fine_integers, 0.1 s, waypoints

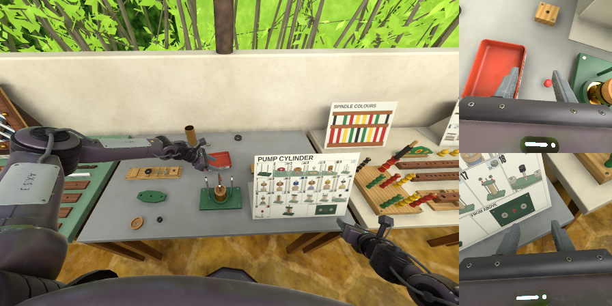R 369 -421 97, 68 -18 -71, -25 -97 0, 50. L 604 130 98, 27 -66 -71, -93 -38 0, 54. Base. Camera 132 9 711, 67 7 -74, 10 -99 0
36943,-42140,9733,27930,-3622,11578,4985,60353,13035,9801,21247,-14328,8845,5389,0,0,0

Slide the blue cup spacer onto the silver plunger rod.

36848,-42150,9710,27915,-3524,11556,4985,60314,13040,9857,21274,-14352,8797,5389,6091,-2077,-1585
